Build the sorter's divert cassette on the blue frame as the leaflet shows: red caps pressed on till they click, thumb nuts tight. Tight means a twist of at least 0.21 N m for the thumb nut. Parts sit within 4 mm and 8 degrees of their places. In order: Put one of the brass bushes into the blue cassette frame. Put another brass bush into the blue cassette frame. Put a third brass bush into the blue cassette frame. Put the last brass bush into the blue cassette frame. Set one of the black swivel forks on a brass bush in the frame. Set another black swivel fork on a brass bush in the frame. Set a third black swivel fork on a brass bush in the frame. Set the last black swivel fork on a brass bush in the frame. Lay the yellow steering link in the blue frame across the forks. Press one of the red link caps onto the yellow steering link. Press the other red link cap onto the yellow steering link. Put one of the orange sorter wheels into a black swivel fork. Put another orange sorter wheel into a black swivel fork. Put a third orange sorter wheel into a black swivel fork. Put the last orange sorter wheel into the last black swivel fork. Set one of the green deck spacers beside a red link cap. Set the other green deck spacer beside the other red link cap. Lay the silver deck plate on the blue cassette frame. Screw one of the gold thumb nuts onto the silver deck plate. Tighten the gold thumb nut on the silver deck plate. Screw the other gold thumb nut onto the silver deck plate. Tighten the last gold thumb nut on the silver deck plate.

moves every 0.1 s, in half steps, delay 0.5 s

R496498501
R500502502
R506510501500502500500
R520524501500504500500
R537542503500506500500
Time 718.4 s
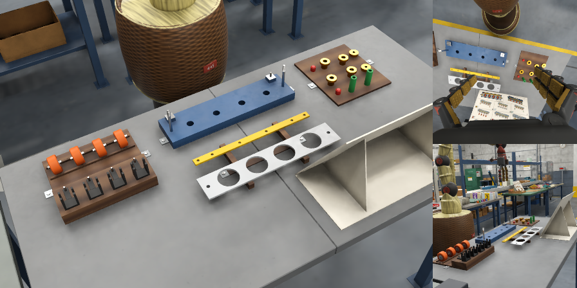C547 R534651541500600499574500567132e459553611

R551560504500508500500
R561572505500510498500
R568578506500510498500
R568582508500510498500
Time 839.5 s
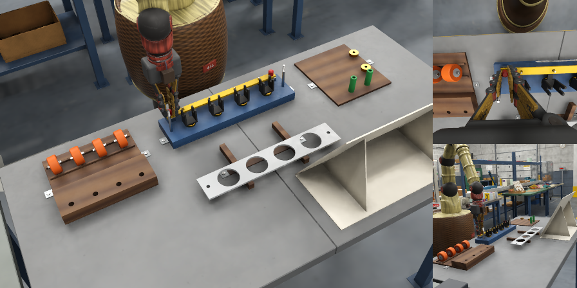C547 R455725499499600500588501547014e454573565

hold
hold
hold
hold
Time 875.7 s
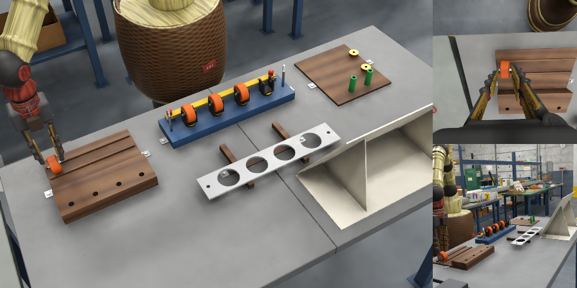C547 R380725460499600500588501548034e417596540

hold
R500496502500500500480
hold
R500496502
hold
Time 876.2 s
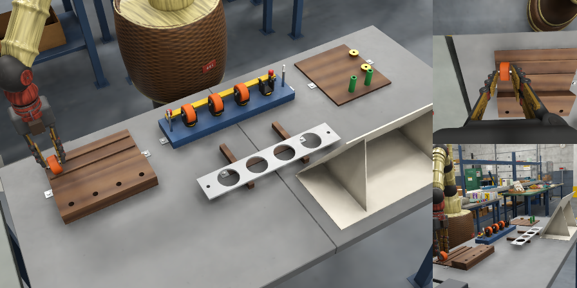C547 R380726460499600500588501548034e417597539

hold
hold
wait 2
R501490504
R501480504
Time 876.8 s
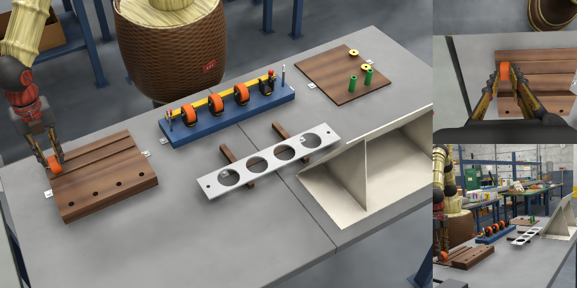C547 R380726460499600500588501548024e417597539

R500460502
R503436504
R516418510
R535412519
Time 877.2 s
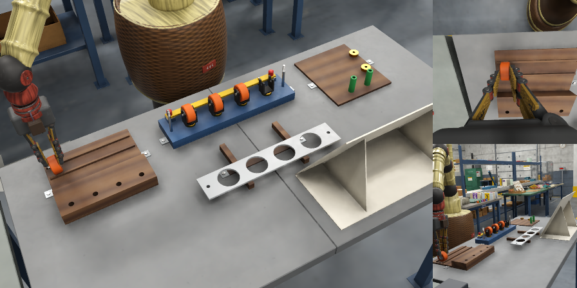C547 R380726460499600500588501548024e417597539

R561428531
R581450538
R596472546
R602480547
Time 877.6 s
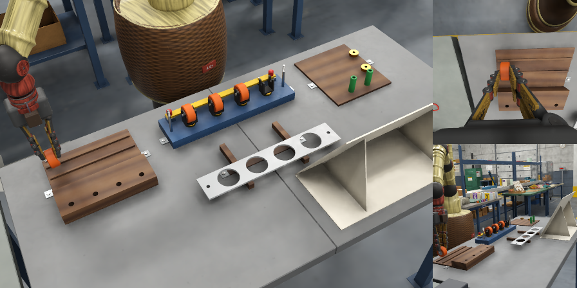C547 R381717460499600500588501548024e418593542

R605482549
R605484551
R607482551
R607484551
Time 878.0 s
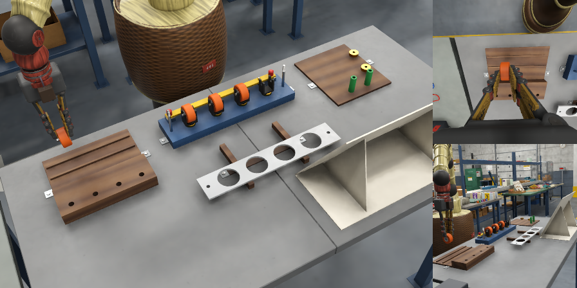C547 R396705467498600499588502548024e429580552

R606482549
R605484551
R605482551
R607484551
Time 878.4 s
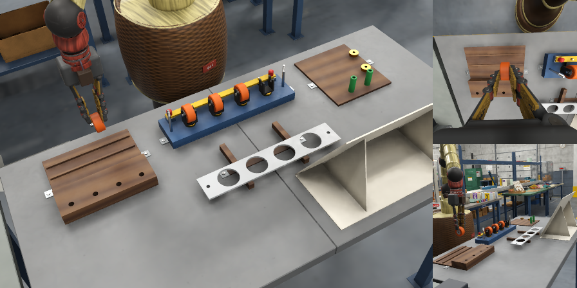C547 R418702477498600499588502548024e439572561

R607486551502502498500
R607490551
R606494549
R606498549
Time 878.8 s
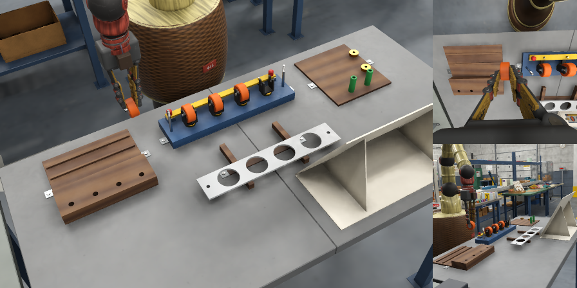C547 R437699485498600499588502548024e446568568

R607502551
R607502551
R607502551500500498500
R607502551
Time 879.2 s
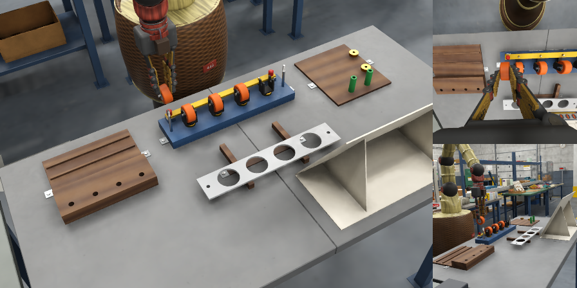C547 R461697496498600500588502547024e456564579

R607504551
R606502549
R604504547
R602504545
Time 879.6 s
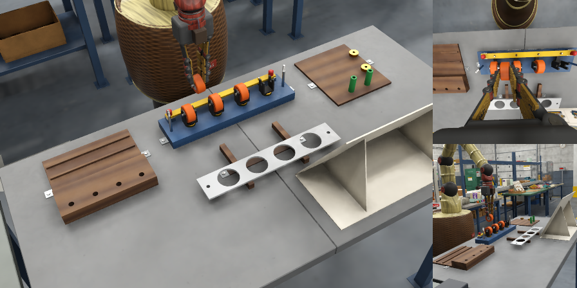C547 R480698504498600499588502547024e460563583

R595508542
R583510538
R563514529
R546520521
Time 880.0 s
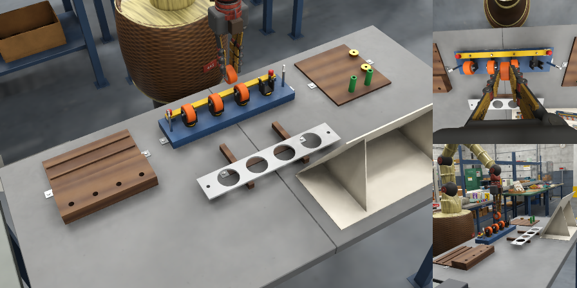C547 R504699515498600499588502547024e468562587

R528524512
R511522506
R500512502
hold
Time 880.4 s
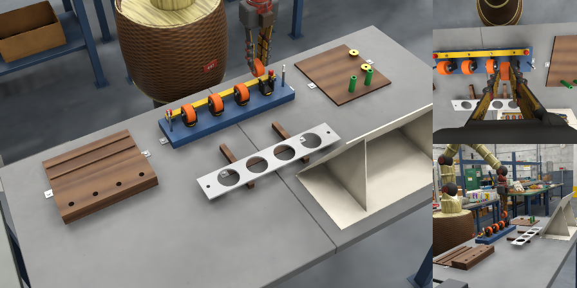C547 R521702523498600499588502547024e475564587

hold
R498496500
hold
hold
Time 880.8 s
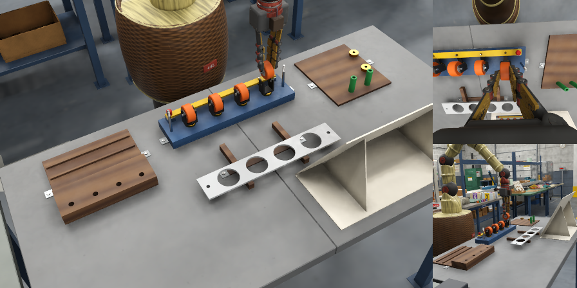C547 R525706525499600500588501547024e478566585

hold
R496498499
hold
hold
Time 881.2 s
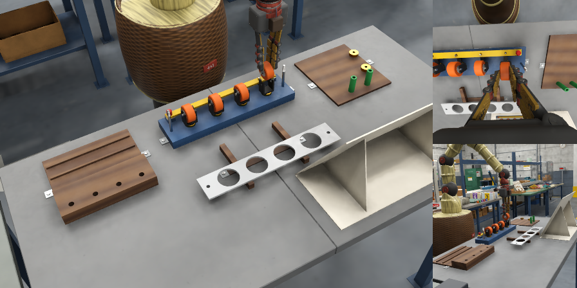C547 R525706525499600500588501547024e478566585

hold
R498500500
R498504500
R498508500
R498508500
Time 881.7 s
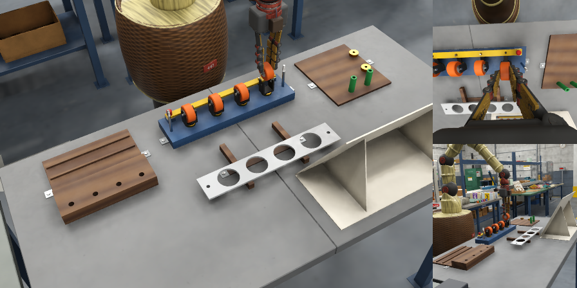C547 R525707524499600500588501547024e478566585

R498506500
R498504500
R498502502
hold
hold
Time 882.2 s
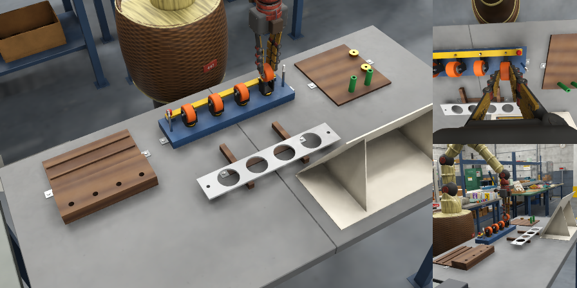C547 R525708524499600500588501547024e478566584

hold
R498504500
R498514500
R498526500
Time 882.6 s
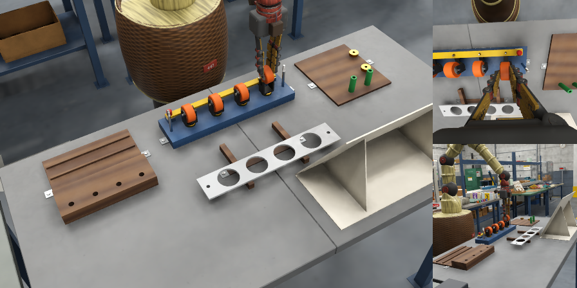C547 R525710524499600500588501547024e479567583

R498530502
R498524502
R498512502
R498504500
hold
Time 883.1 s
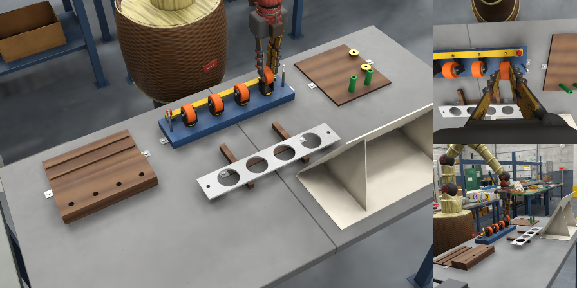C547 R525711524499600500588501547024e480567583

R498500500
hold
hold
R498500500500500498510
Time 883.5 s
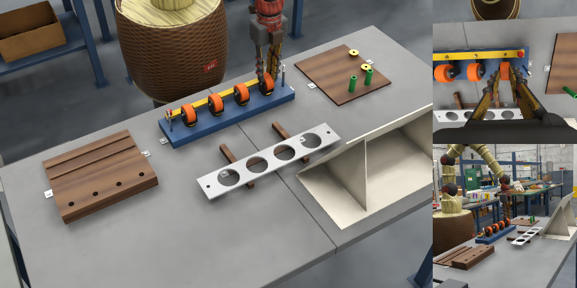C547 R526717524499600500588501547024e482570580

hold
hold
hold
hold
hold
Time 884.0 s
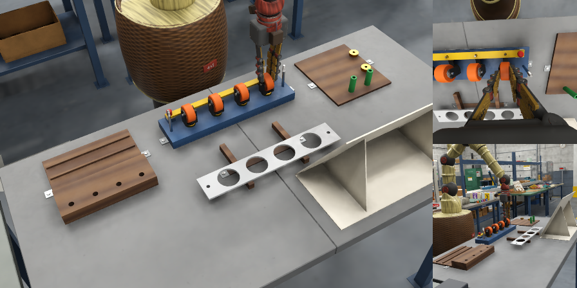C547 R526717524499600500588501547024e482570580

R496490503
R498480502
R500464500
R506446501
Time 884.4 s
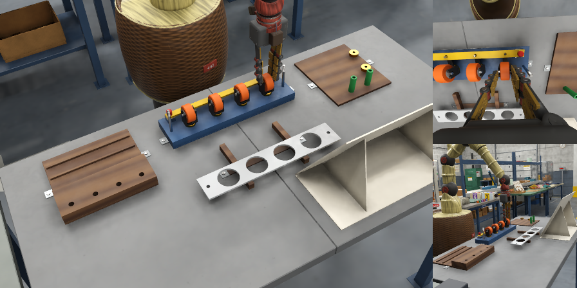C547 R526717524500600500588500547034e482570580

R520444501
R543460504
R569482504
R590500507
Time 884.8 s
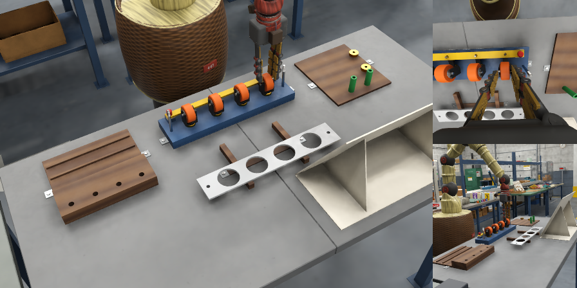C547 R526715525500600500588500547034e480568582

R604510506
R608514508
R610516508
R611518510
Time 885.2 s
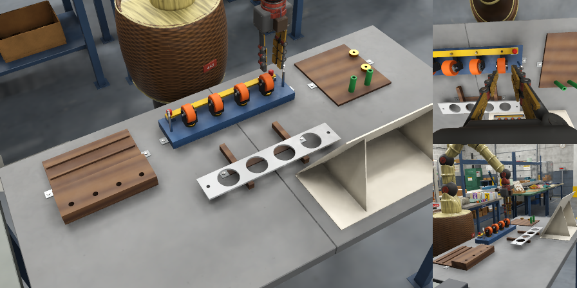C547 R532706525500600499588500547034e482567584

R609518510
R606516508
R598514505
R586514505
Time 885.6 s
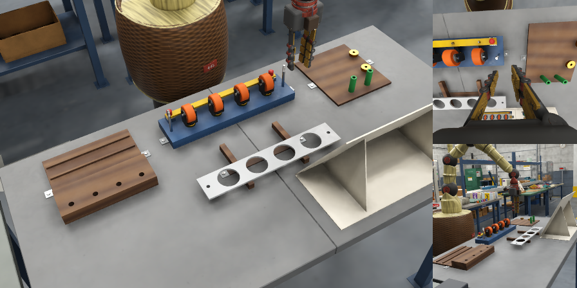C547 R553708526499600500588501547034e495573580

R567514504
R545522503
R524524500
R508520501
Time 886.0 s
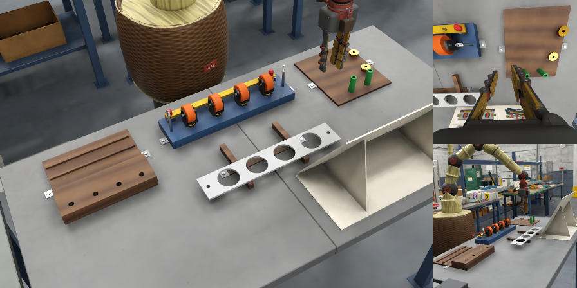C547 R576713528499600500588501547034e509581577

R502510500
hold
hold
hold
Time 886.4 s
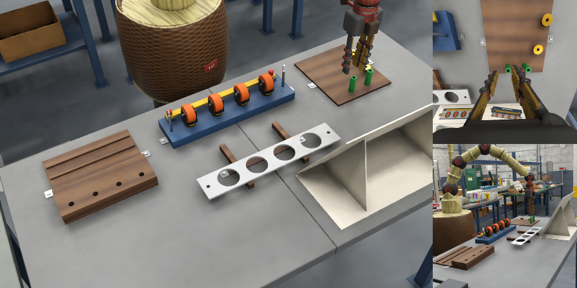C547 R589717529499600500588501547034e517587576

hold
R496506499500500500494
R496516499
R496530501
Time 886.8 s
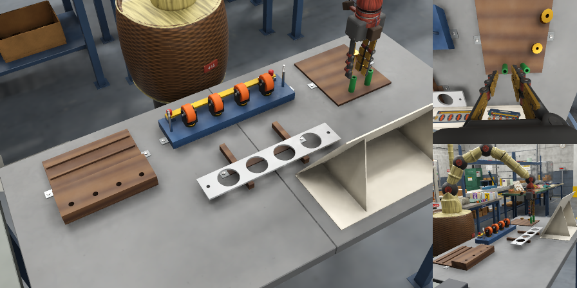C547 R590720529500600500588500547034e518588575

R498534500
R498530500
R496518501
hold
R496498501
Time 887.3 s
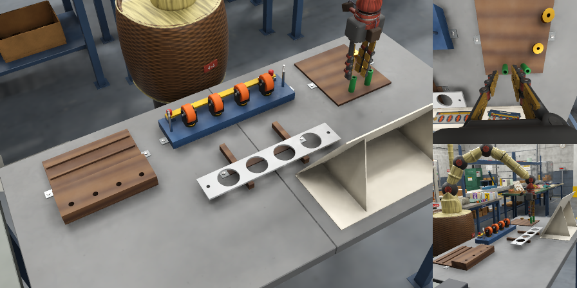C547 R590722529500600500588500547034e518589575

hold
hold
R498496500500500500482
R498496500
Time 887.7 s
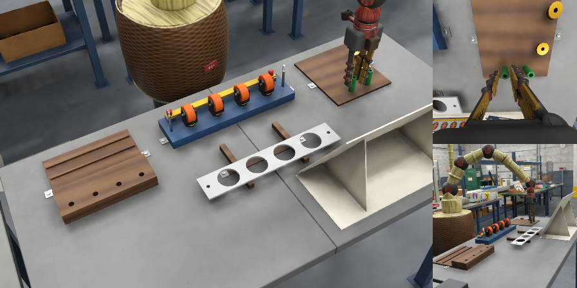C547 R590728529499600500588501547028e520592573

hold
hold
hold
hold
hold
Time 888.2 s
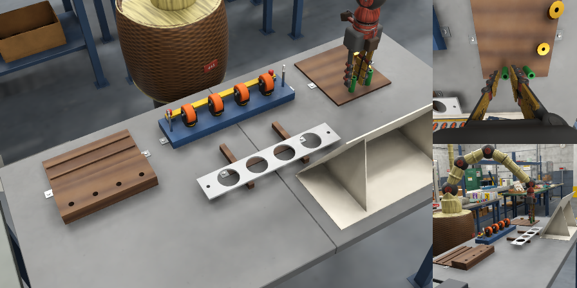C547 R590728529500600500588500547028e520592573

hold
hold
R496486501
R496474501500500500492
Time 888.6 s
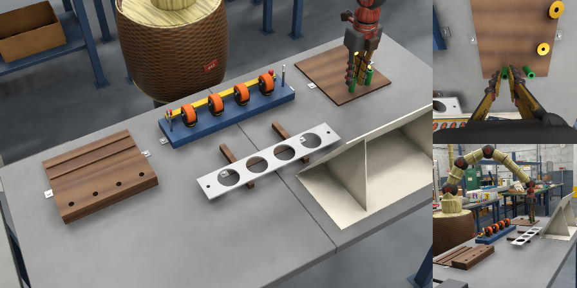C547 R590728529500600500588501547017e520593573

R490450500
R480434501
R456424503
R430430505
R408442506
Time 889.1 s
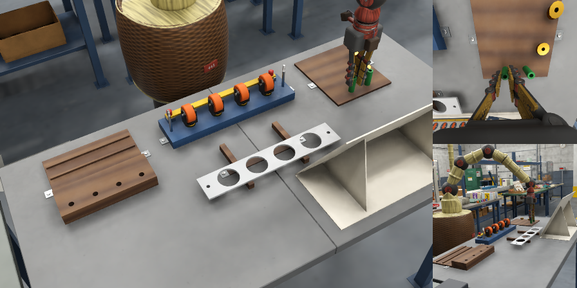C547 R590727529500600500588500547016e520591574

R398454505
R391462504
R392466506
R394468506
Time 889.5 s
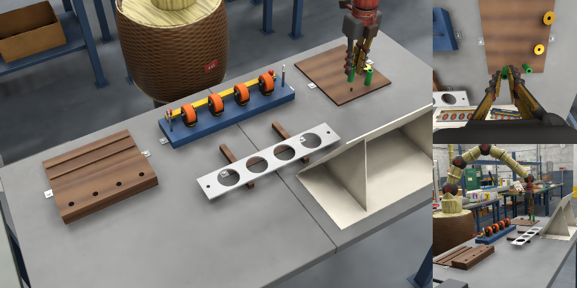C547 R584715529500600499588500547016e510582578

R402468505
R414472505
R428478505
R444490502
